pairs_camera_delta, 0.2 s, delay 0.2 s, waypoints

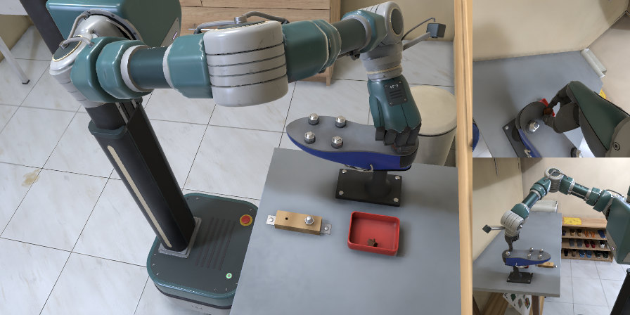R 304 -29 846, 16 61 78, 20 75 -63, 5, tips 15 32 124, 16 60 125, 6 44 63, -10 42 56, -22 41 51. Base. Camera 896, -16 -60 -78

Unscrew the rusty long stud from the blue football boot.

position x=+0 y=+1 z=-1 rotation rx=-8.1 ry=-31.8 rz=-40.8 grip=-5 thumb thumb_x=+0 thumb_y=+14 thumb_z=-4 index index_x=+2 index_y=-13 index_z=-4 middle middle_x=+0 middle_y=+0 middle_z=+1 ring ring_x=+0 ring_y=-1 ring_z=+1 little little_x=+0 little_y=+0 little_z=+0 | base forward=-1 left=+0 turn_left=+0.0
